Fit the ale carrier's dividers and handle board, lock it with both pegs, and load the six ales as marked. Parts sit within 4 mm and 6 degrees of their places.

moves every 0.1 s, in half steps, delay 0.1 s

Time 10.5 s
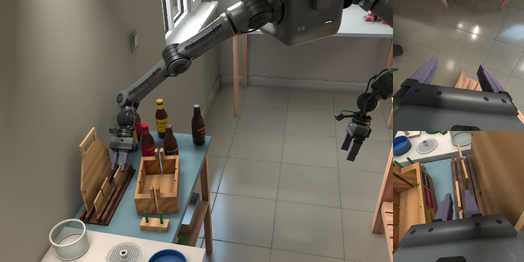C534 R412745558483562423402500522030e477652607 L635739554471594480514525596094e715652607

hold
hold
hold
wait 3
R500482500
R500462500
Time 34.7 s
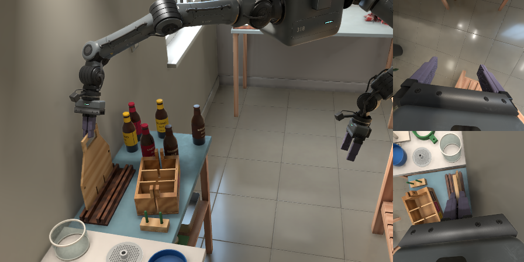C534 R396693545484588455403495524008e474599577 L635739554471594480514525596094e715652607

R515444484498558499500
R528452479498566499500
R538460480498568499500
R543466484498568499500
R547472490498568499500e562444466
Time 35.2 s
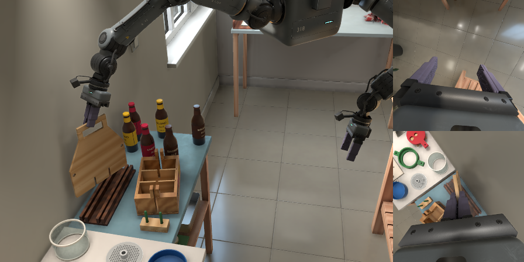C534 R401679541463587468429495570007e488573569 L635739554471594480514525596094e715652607

R550476498498568499500
R551480503498568499500
R551482507497570501500
R553482512499570502500
R554484517498568499500
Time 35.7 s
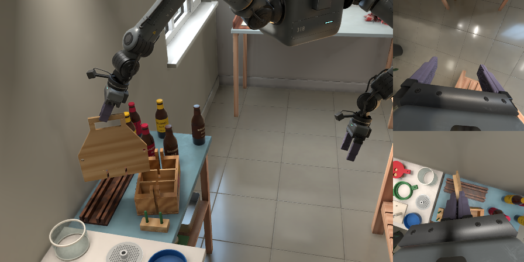C534 R417673541450587499494497600007e505559561 L635739554471594480514525596094e715652607

R551486518498568499500e525490486
R551486518498570499500e521496485
R553486519497570501500
R553486519497570501500
R553486519498570499500
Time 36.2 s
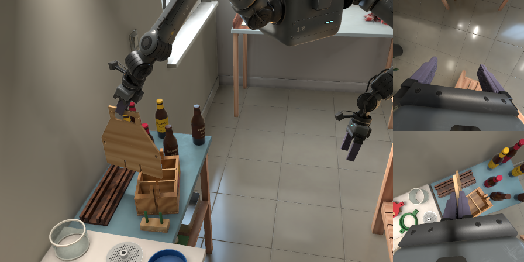C534 R431669545458587526551499586007e510557559 L635739554471594480514525596094e715652607

R552486516498568499500
R551488513498568499500
R549488513498570499500
R548488510498568499500e483504511
R541492505498560499500e483504511
